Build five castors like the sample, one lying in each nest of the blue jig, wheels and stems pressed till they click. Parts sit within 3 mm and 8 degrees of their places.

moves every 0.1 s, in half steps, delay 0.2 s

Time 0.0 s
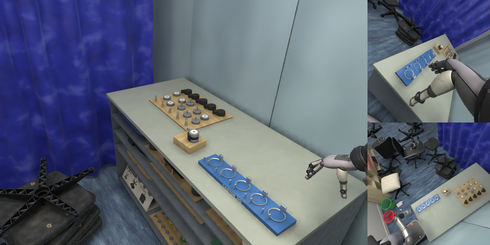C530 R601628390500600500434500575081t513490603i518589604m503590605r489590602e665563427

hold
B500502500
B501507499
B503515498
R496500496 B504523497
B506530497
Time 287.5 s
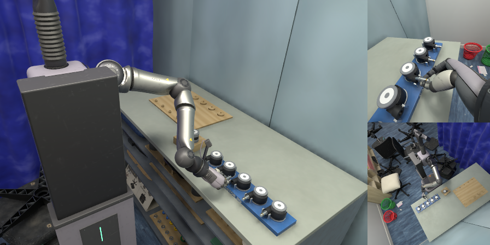C530 R543673441556558559556526421001t512530605i513548606m506538554r491535548e497606498

Rt500508497r500501500
hold
hold
hold
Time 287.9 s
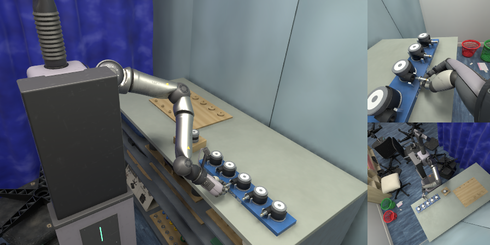C530 R544679440561555557553526419001t512530605i513548606m506538554r491535548e496610495

hold
hold
R496498502
R496498504
hold
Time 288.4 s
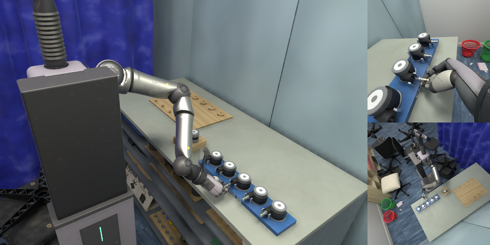C530 R544679440561555557553526419001t512530604i513548606m506538554r491536548e496610495

hold
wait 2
R500498502502502500500
R502498504502506498500
R508500508502508498500
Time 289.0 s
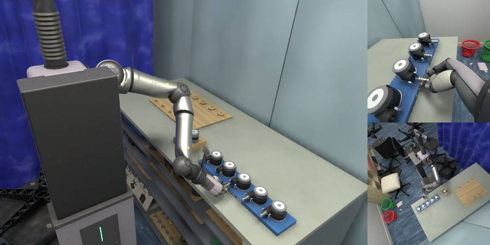C530 R543679440561555557553526419001t512530604i513548606m506538554r491536548e496610495

R512500512502510496500
R516500514
R518498514
R518498514
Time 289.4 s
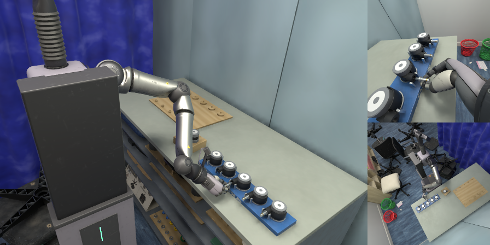C530 R545679441564554556550526417001t512530604i513548606m506538554r491536548e496609496

R518498512
R514498510t502508498
R510498508
R510498508
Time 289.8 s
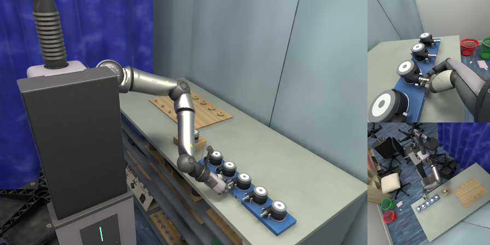C530 R548679443565553555549526417001t511530604i513548606m506538554r491536548e496608497

hold
hold
hold
R502500502t504509498i501493498
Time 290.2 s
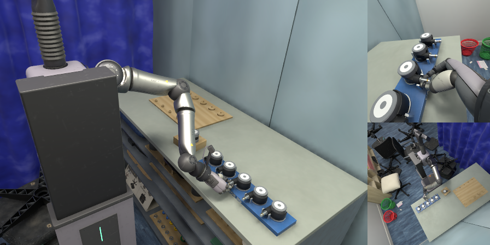C530 R548679443565553554548526416001t510529604i513548605m506538554r491536548e496608498

R496498500
R494498498
R494498496
hold
R496498498
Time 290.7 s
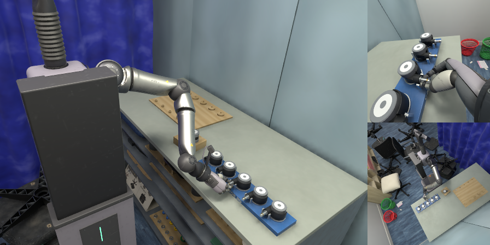C530 R548679443565553555549526417001t511529605i513548606m506538554r491536548e496608498

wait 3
Rt503506498i501494498
R498498502t501502499i500498499
R496498500t500499500i500501500
R494496498t500498500i500502500
R480486490t500497500i500503500
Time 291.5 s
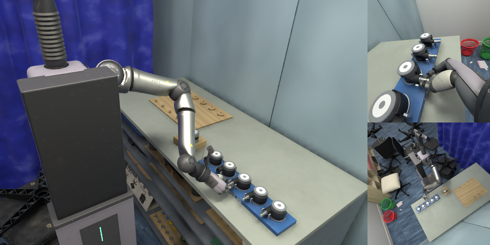C530 R548679443565553555549526417001t512529605i513549606m506538554r491536548e496608497

R470472484498498500500t500499500i500501500
R470444492496492506500t500495500i499505500m500500501r500500501
R476420510490484512500t500494500i499507500m500500503r500499504
R478420544486476520500t501494500m500499505r500498505
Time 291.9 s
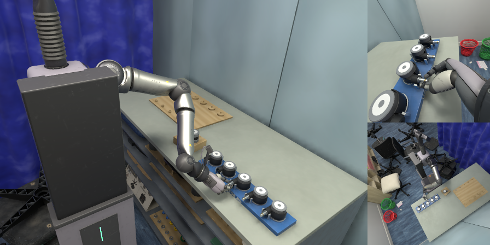C530 R546677442565553555549526417005t512527605i513551606m506538554r491536548e496608497

R472438576480470524500t501497500r500498505
R468462600478466526500m499500503r500499504
R466478610476464524500
R464486614474464524500m500500502
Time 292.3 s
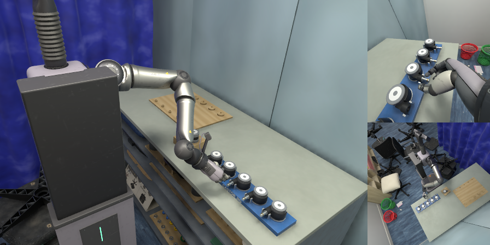C530 R542666447554562557555525421014t512521605i512558606m506537559r491534553e496598503

R464486614474464524500m500500502e460400554
R464478616472464522500
R464468616472464520500
R464462616470464520500m500500501
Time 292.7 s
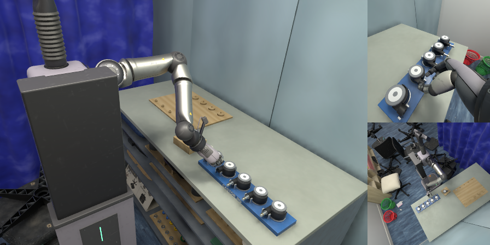C530 R536664465533576556567523429014t512521605i512558606m505537561r491534555e491583514

R464460618470464518500
R464466618468464518500
R464472618468464516500
R462482618466462514500
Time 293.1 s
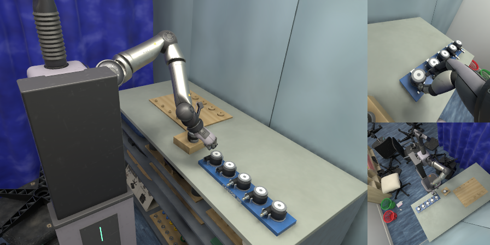C530 R529659483513588547578520440014t512521605i512558606m505537562r491534555e480565522

R464490618466464512500
R462494618466464510500
R462496618466464508500
R462496618466464506500
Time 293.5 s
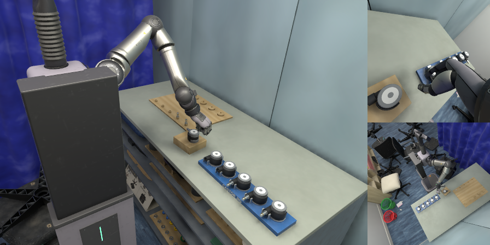C530 R523656502498595530587517454014t512521605i512558606m505537562r491534555e466553527

R462498618466464506500
R462498618466464504500
R460498618464464502500
R460502618464464500500e498502504
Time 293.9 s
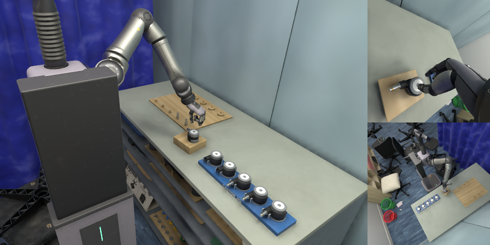C530 R517656521490599510594513469014t512521605i512558606m505537562r491534555e457548528

R458506618464464498500e504516510
R460516618466466498500
R460526618466466496500
R458532618466466494500
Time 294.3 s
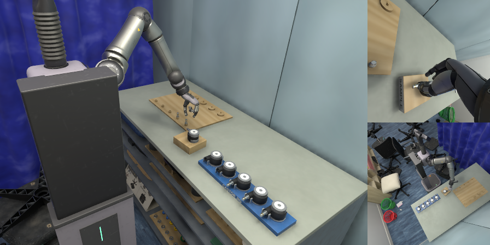C530 R511657539489599487599509487014t512521605i512558606m505537562r491534555e456548528

R456534618466464492500
R456530616466464490500
R456526614466464490500
R458530610468466488500
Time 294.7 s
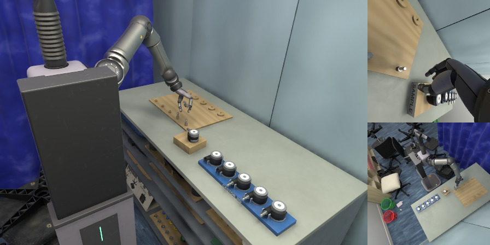C530 R504661558497594466600505506014t512521605i512558606m505537562r491534555e455558534

R462536600472468488500
R472544570478474490500
R482544538486482494500
R492532514
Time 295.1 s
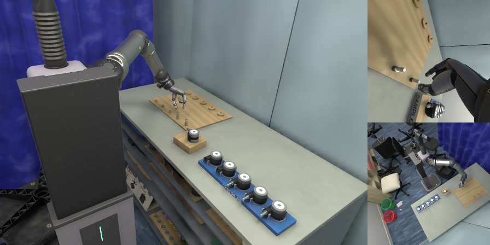C530 R498666576512586450597501524014t512521605i512558606m505537562r491534555e450574541

R498516504498496498500
hold
hold
hold
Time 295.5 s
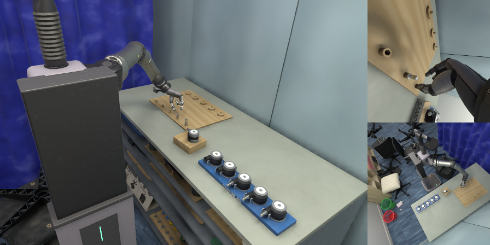C530 R496672581518582445595500532014t512521605i512558606m505537562r491534555e448584543

R498498498
hold
R498500498
R498506498
R500516498
R500528498
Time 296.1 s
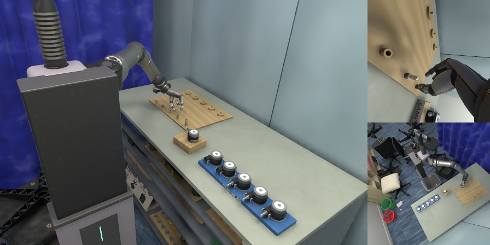C530 R496672581518582446595500532014t512521605i512558606m505537562r491534555e447585543

R500536498t500502499i500497499
R500534496t500502500
R498528498
R498516498i500499500
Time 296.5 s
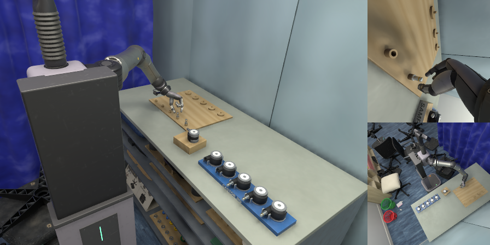C530 R496676581518582445595500532014t512521605i512558606m505537562r491534555e447589543

hold
hold
Rt500504500i500496500
Rt500505500i500495500
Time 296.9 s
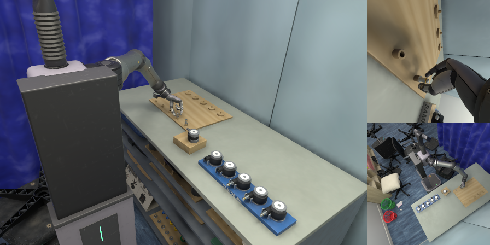C530 R496680581518582445595500532011t513523605i512556605m505537562r491534555e447593543

Rt500505500
Rt500505500i501495500
Rt500505500i501495500
Rt500505500i501495500
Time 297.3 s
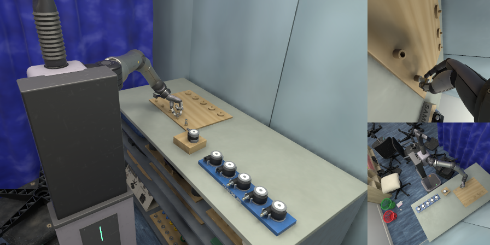C530 R496680581518582446595500532005t513527605i513552605m505537562r491534555e447593543

Rt500503499i500498499
Rt501507497i501494497m500500499r500500499
Rt501508497i501493497m500500497r500500497
Rt501508497i501492497
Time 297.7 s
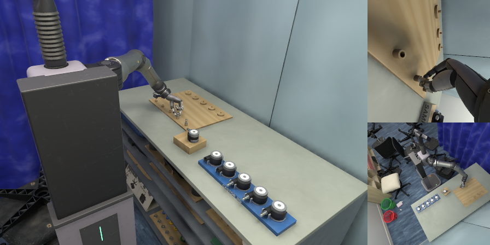C530 R496680581518582446595500532001t513529605i513549606m505537562r491534555e447593543

Ri501492498m500500497
Rm500500497r500500498
Rr500500498
hold
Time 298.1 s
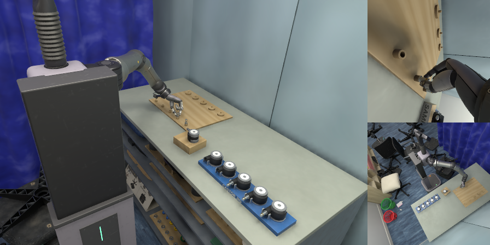C530 R496680581518582446595500532000t513530604i513549605m505537559r491534552e447593543

Rm500500497r500500498
hold
hold
R500498496r500501499
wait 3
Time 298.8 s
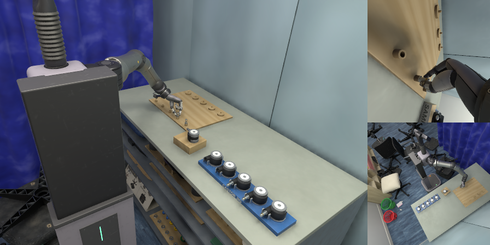C530 R496680581518582446595500532000t513530604i513549605m505537555r491534549e447593543

R500476498e512476498
R500452496502502500500e512448500
R508422486512510504500
R520406472524520506500
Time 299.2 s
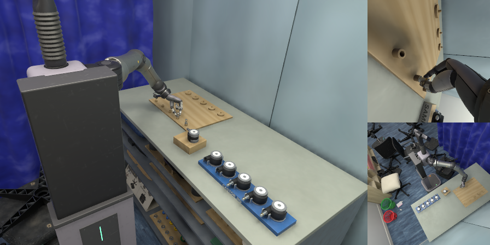C530 R496680581519582446595500532000t513530604i513549605m505537555r491535549e447592543

R542410444532528508500
R562426420536532508500
R576448398538534506500
R580460390538534504500e538414452
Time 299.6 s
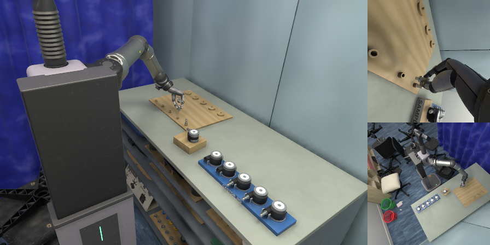C530 R499667578512588453597499524000t513530604i513549605m505537555r491535549e451575541

R578464386538534502500
R576464384538534502500
R572464382540534500500
R568466380540534496500
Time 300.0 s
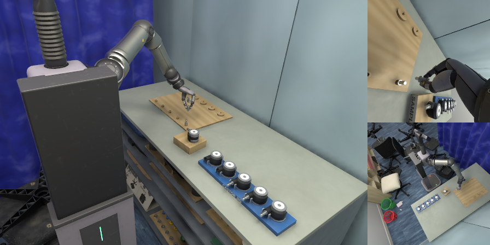C530 R512659562502596472600500506000t513530604i513549605m505537555r491535549e458559534

R560472380538534494500
R554480380538534492500
R548488380538532492500
R542494378538532490500e484548534
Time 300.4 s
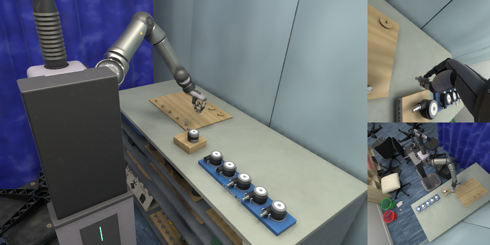C530 R523655544499600494599500486000t513530604i513549605m505537555r491535549e458552530

R534496376536532488500
R528498374536534486500
R522498372536534482500
R516498370536534480500
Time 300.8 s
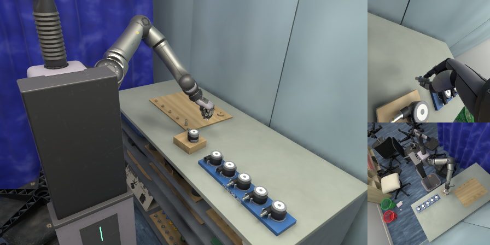C530 R531654525504599515595501468000t513530604i513549605m505537555r491535549e455557534

R510502370534532480500
R504508368534532478500
R496516368532532478500
R490524366530532476500
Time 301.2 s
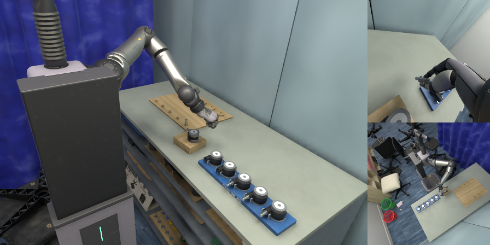C530 R535654505518593532587500451000t513530604i513549605m505537555r491535549e460568536

R486532366530534474500
R482538366530534472500
R480546368528534472500
R478558376526532470500
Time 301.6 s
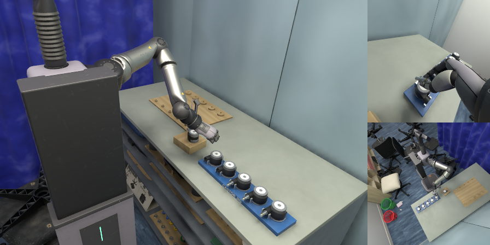C530 R535657484536582543577500436000t513530604i513549605m505537555r491535549e474577531

R478576398524532470500
R480590424522532470500
R486584454516526476500
R490570476510518484500
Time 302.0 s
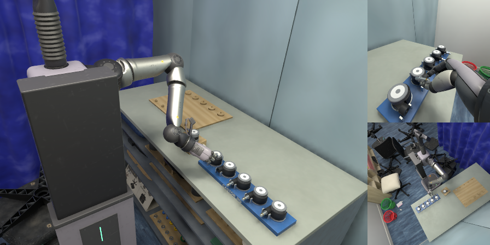C530 R533666463557568547564500423000t513530604i513549605m505537555r491535549e491589515

R494542492
R496522498
hold
hold
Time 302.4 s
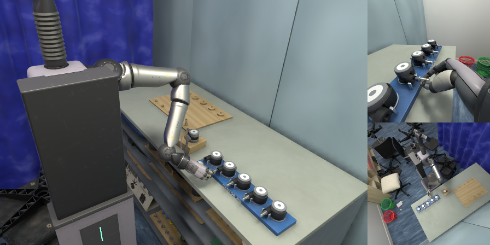C530 R532678457569557544554500416000t513530604i513549605m505537555r491535549e497598503

hold
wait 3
R498498504
hold
hold
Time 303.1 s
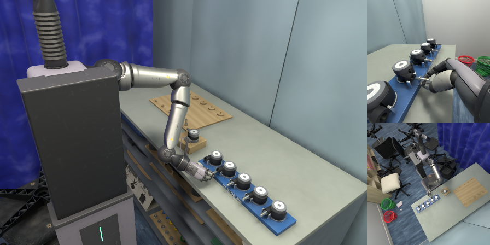C530 R532679457569557544554500416000t513530604i513549605m505537555r491535549e497599502

R496498502502500500500
hold
hold
hold
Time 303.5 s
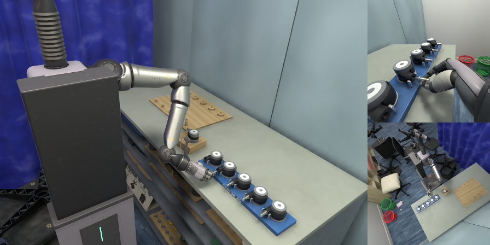C530 R532679458569557544554500416000t513530604i513549605m505537555r491535549e497599502

R500496502500502500500
R502496504500504500500
R506496508500506500500
R510496510500506498500
R516496514
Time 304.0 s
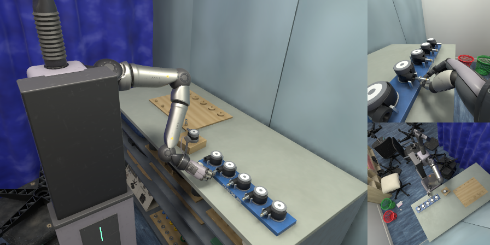C530 R532679458570557544553501415000t513530604i513549605m505537555r491535549e497598503

R518498514
R520498514
R518498512
R514498510
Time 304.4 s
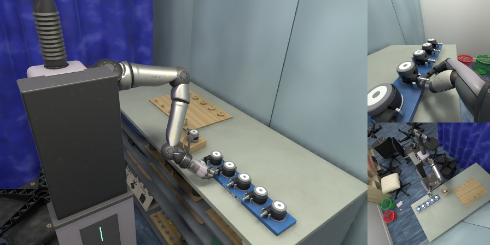C530 R535678460571556542551500414000t513530604i513549605m505537555r491535549e496597505

R510498508
R508498506500500500500
Rt502507498i501492497m500500499r500501499
hold
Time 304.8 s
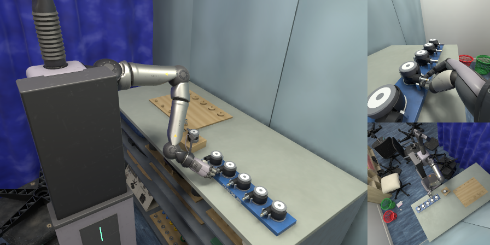C530 R537678461571557542550500414001t512530604i513548605m505537555r491535549e496596506

hold
R500500500
R494498496
R492498494
R492498494
R492498494
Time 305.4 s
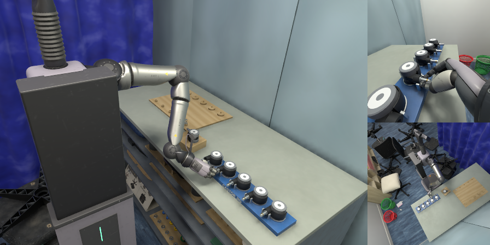C530 R537678461571557542550500414001t512529604i513548605m506537554r491536548e496596506

hold
hold
hold
hold
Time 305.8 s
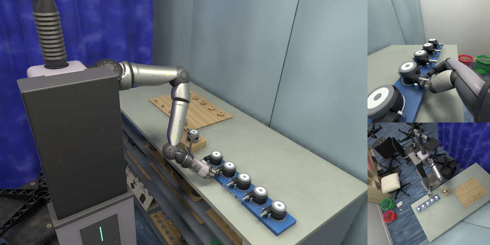C530 R536678460571557542551500414001t512529604i513548605m506537554r491536548e496597505

hold
hold
R496498500
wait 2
Rt501504499i500496499
R498498500t499500500i500499500
R496496500t500498500i500501500
R494494496t500497500i500502500
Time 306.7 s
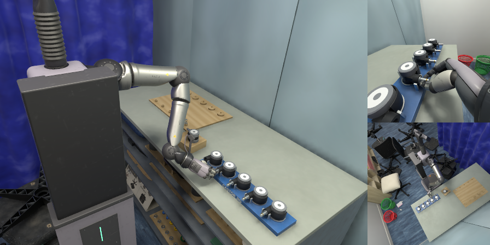C530 R536678460571557542551500414001t512529604i513549605m506537554r491536548e496597505

R482488490t501496500i500504500
R472474484498500500500t501501500i500500499
R474448490496494506500t500495500i499506500m500499502r500499502
R484424506490488514500i499506500m500498503r500499504
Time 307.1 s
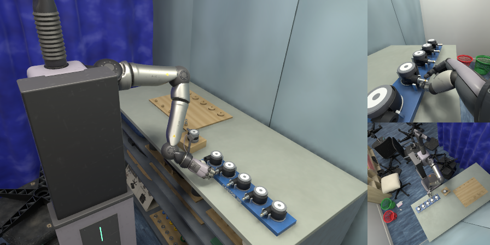C530 R534677459571557542550500414006t512526604i513551605m506537554r491536548e496597505

R496422538486480522500t500495500m500499506r500499505
R504436568480476528500i500503500r500499505
R508452592478474530500r500499504
R508460602474472530500m500501503
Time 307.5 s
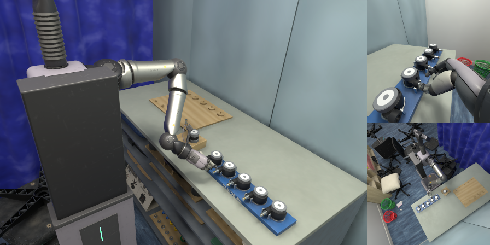C530 R532667461563564543557500418012t512522604i512557605m506536558r491534552e492591512

R508462606474472530500m500500502
R506464606472472530500e408438570
R504464606472472528500m500500501e412436554
R502468606470472526500
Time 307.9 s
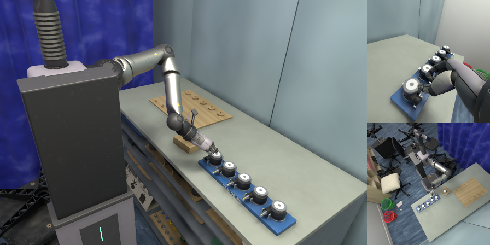C530 R533661478544580542569500427013t512521604i513557605m506536561r491534555e479582527

R500472606468472526500
R498478606468472524500
R494484604466472522500
R490490604466472522500
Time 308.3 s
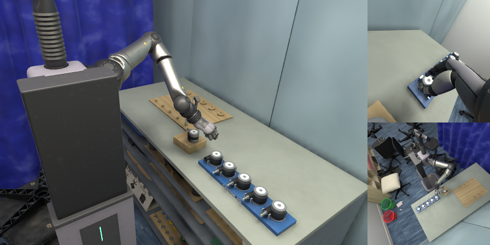C530 R533657495524592532579500439013t512521604i513557605m506536562r491534555e466572535

R486494604466472520500
R482496604466472520500
R478496604464470518500
R474496602464470516500
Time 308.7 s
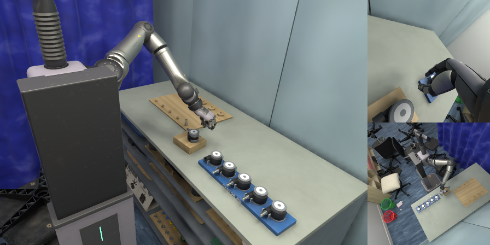C530 R530656511509598516588500452013t512521604i513557605m506536562r491534555e458561535

R470496602462472514500
R464496600462472512500e518480480
R460498600462472512500
R456500600462472510500
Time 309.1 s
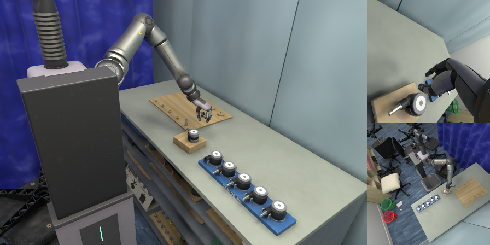C530 R526656527499600496594500467013t512521604i513557605m506536562r491534555e458554531

R454508600462472508500
R450516598460472508500
R448530598460472506500
R448542596460472504500e504582536
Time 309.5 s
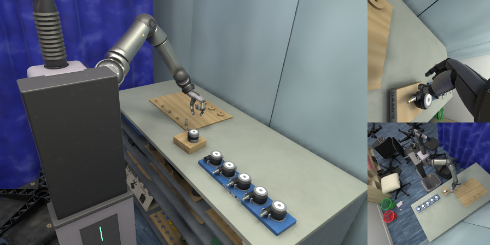C530 R519657543496596474599500483013t512521604i513557605m506536562r491534555e460554530

R448556590462474502500
R454562580464476502500
R466560554472480502500
R480552530482486500500
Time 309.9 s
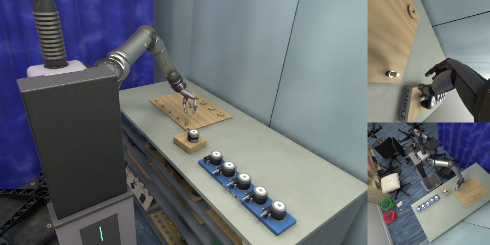C530 R511664558500588452600499499013t512521604i513557605m506536562r491534555e460566536

R490534510
hold
hold
R498500500500500500500
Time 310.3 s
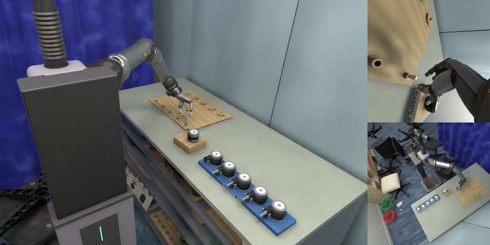C530 R508672563504582443600500506013t512521604i513557605m506536562r491534555e458579540

hold
hold
hold
R500506496
